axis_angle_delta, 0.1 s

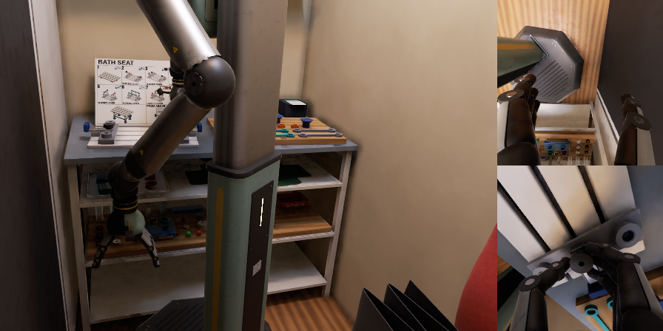R 395 -333 867, 0 0 -100, 35 -94 0, 30, tips 0 -23 144, 23 17 145, 0 25 146, -23 17 145. L 75 251 671, 0 2 -100, 66 75 2, 126, tips 0 76 145, 23 -74 147, 0 -74 147, -23 -74 147. Base. Camera -645 889 1301, 47 -81 -35, -85 -52 6

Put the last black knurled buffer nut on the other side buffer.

right position: -0.4 0.1 -0.2; rotation: 0.13 0.91 0.40 0.3; gripper: 1.5; thumb: 0.0 0.8 -0.2; index: 0.0 0.0 0.0; middle: 0.0 -1.3 -0.3; ring: 0.0 0.0 0.0
left position: 0.0 0.0 0.0
base: 0.0 0.0 0.0
